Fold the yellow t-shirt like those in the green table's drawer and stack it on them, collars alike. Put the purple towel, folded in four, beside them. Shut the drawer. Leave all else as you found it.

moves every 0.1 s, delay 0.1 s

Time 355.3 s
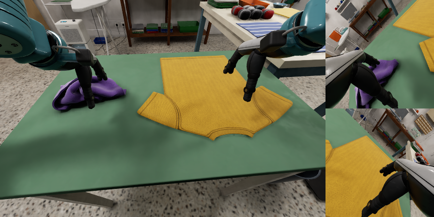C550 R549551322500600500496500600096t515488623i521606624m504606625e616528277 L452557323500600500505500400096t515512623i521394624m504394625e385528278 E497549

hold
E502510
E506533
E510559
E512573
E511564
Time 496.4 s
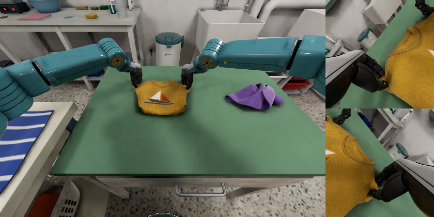C549 R529593375500600499475501597018t515530624i521563625m504563625e583526300 L468593378500600500474500404013t514468625i521441626m504440626e412542302 E500549

R501504497t500504500i500496500m500496500 L499505497t501493499i500507499m500506499
R501504498t500504500i500496500m500496500 L499504497t501492499i500508499m500506499
R501504498t500503500i500495500m500496500 L499505498t501493500i500507499m500506500
Rt500503500i500495500m500495500 Li500507498
R501504499t500504500i500495500m500495500 Lt500499499m500506499
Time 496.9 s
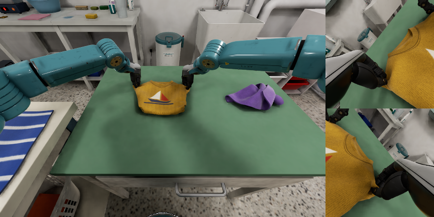C549 R529593373500600499475501597006t515536624i521557626m504557625e584526300 L468593377500600500474500403000t515462626i521451625m504447626e410542301 E500549

Ri500494500m500495500 Lt501493498m500503499
Rt500504500i500494499m500495500 Lt502482494i499508497m501506497
Rt500505500i500492499m500495500 L499504500t503472488i498514493m501508495
Rt500501500i500493498m500494500 Lt504469485i497517491m501510494
R501505500t501507498i499494498m500497498 Li497517491
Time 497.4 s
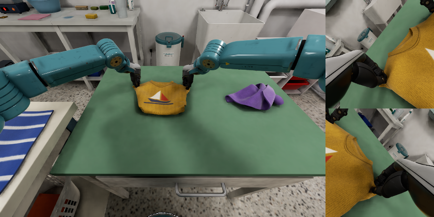C549 R529593373500600500475500597000t515536625i522552626m504551627e584525299 L468593377500600500474500404000t514459624i521454624m504449625e410542301 E500549

Rt502519493i498487495m501493496 L500504501t505470486
Rt503529488i497481492m501490494
Rt504532486i497478490m501488494
Ri497479490
hold
Rt504532485
R501504500i497479490
R501499500 L499498500
R501492500 L499491500
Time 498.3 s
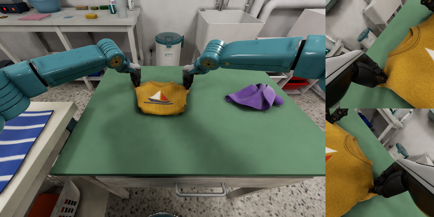C549 R529593373500600499475501597000t515537625i521551626m503551626e584525299 L468593377500600500474500403000t513458624i522454624m504449625e410541301 E500549

R501482500 L500482500500501500500
R501474500501500500500 L500475500
R500472500 L500473500
R500474500501500500500 L499473500501500500500
R500474501502500500500 L500473500502500500500
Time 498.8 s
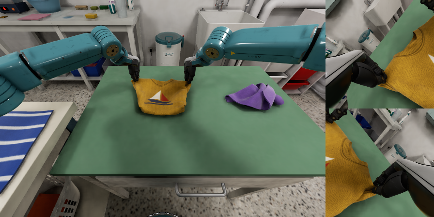C549 R529582373500600500475500597000t515537625i521551626m503551626e585519297 L468582377500600500473500404000t513458624i522454624m503449625e410536301 E500549

R500473501503500500500 L500474500503500500500
R500473501504500500500 L501473500503500500500
R500474502503500499500 L500474499503500500500e497485498
R500474502503500500500 L500474499503500500500
R500473502503500500500 L500474500503500500500
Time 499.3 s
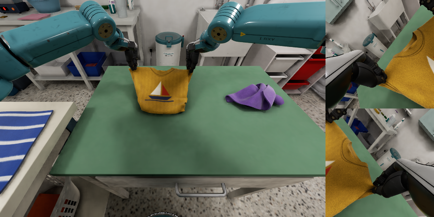C549 R529567374501600506475494597000t515537625i521551626m503551626e586513295 L468567377500600506473506404000t513458624i522454624m503449625e408529300 E500549

R501473501503500500500 L501473499503500500500
R500474501504500500500e499487495 L501474499504500501500
R500474501504500500500e499488496 L501474500504500500500
R500474502503500500500e498489496 L501474500503500500500
R501473502503500500500 L501472499503500500500
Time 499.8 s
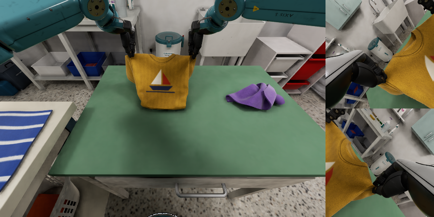C549 R529552375500599513475488596000t515537625i521551626m503551626e586507292 L468552377500599513473512404000t513457624i522454624m503449625e409523299 E500549

R500475501503500500500 L500475499503500500500
R500479501503500500500 L500480500503500500500
R500486500502500500500 L500487500
R500494501 L500493500
hold
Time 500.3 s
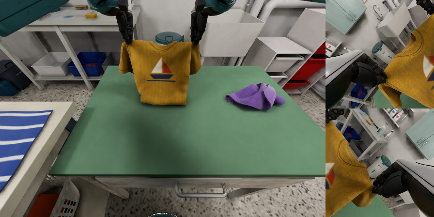C549 R529541375500598517475483595000t515537625i521551626m503551626e586503291 L468541376500599517473516405000t513457624i522454624m503449625e409519298 E500549

hold
hold
R500500500
hold
hold
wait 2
